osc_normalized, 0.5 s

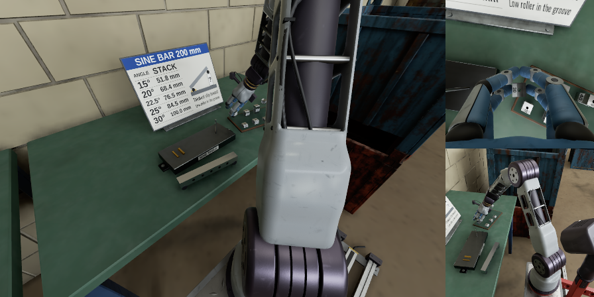R 785 -372 88, 51 9 -85, 19 -98 1, 0, tips 18 -6 146, 18 7 146, -18 17 147, -18 -19 147. Camera 285 134 480, 55 -50 -67, -67 -74 0

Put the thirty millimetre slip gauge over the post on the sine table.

[-0.160, 0.504, 0.330, 0.004, 0.005, -0.183, 1.00, 0.000, 0.000, 0.000, 0.000, 0.000, 0.000, 0.000, 0.000, 0.000, 0.000, 0.000, 0.000]
